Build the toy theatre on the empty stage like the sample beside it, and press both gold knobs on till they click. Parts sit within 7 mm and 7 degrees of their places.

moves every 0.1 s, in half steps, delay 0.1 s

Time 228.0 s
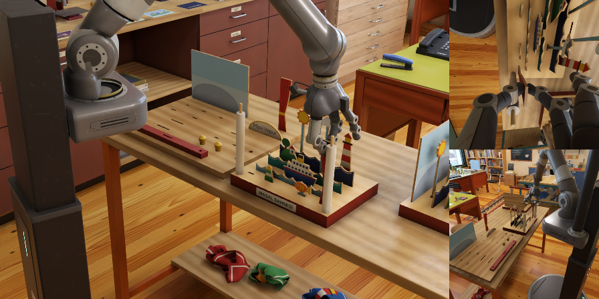C526 R563677616510599509568487572000t500488675i530597676m500511678r470595676e485542623

Rt500497500m500503500
Rt500495500i500508496m500504500r500509496
Rt500495500i500516491m500504500r500517491
Ri500520487r500521487
Ri500516489m500501500r500518487
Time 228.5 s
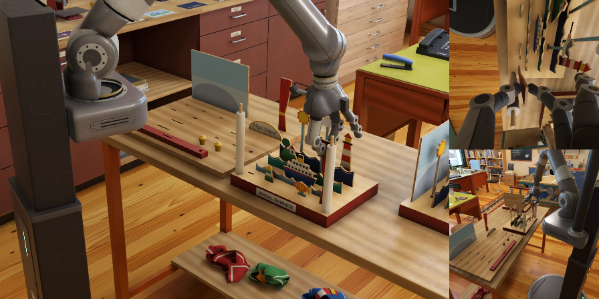C526 R563678616509599509568487572010t500483675i530605672m500516678r470603673e485542623

Ri500510492r500512491
R500492500i500508493r500508493
R501480502r500505496
R501468502
R500460500i500503497r500504496
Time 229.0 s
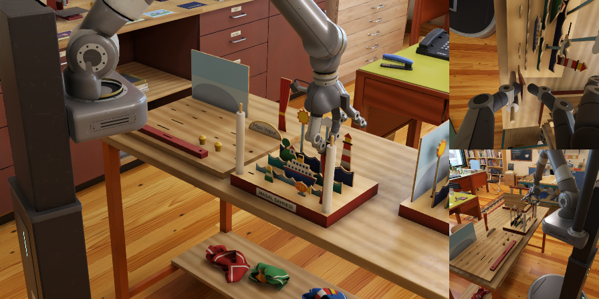C526 R563675616510599509568487572012t500481675i530622660m500517678r470622660e484541623

R497454510t500499501i500504496r500502498
R493450526r500502498
R489454552
R489464580
R491476599
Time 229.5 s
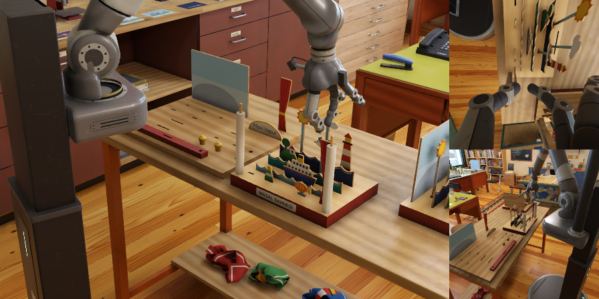C526 R562662624510599509568486572014t500480676i530622660m500517678r470623659e477536625

R489488606
R490494608e487502548
R492498607501500502500
R492504607
R489506606
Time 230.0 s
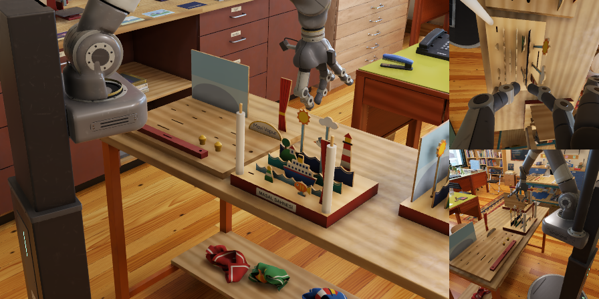C526 R559660654509599509568487572014t500480676i530622660m500517678r470623659e472535637

R489508606
R489510606500500500500
R490510608
R489510606
R489510606
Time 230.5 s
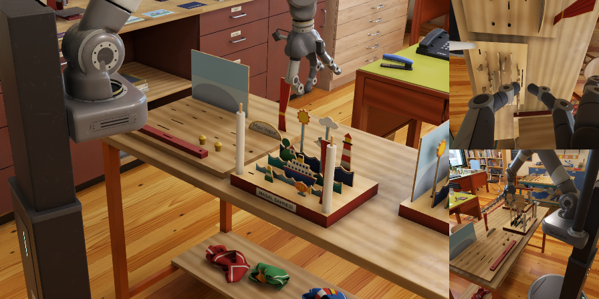C526 R556662684508599509569488572014t500480676i530622660m500517678r470623659e471539650

R489510606
R489510606
R491510605
R491510605
R491510605e497542555
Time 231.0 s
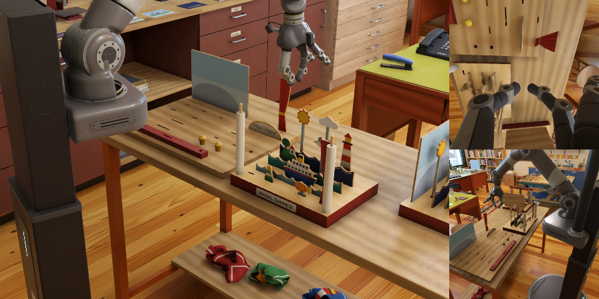C526 R553665713508599508569488572014t500480676i530622660m500517678r470623659e472547664

R490510597
R489510584
R494508565
R497506546
R499508529
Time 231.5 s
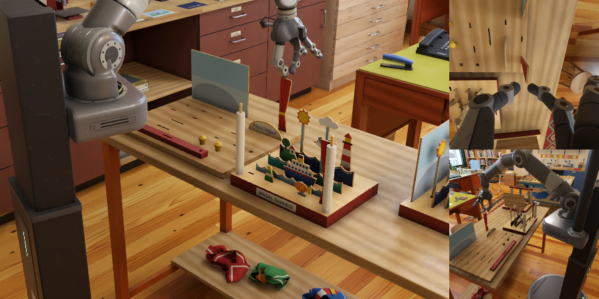C526 R550668737508599508568488572014t500480676i530622660m500517678r470623659e471558677

R498510512
R499508503
hold
hold
hold
R501512497
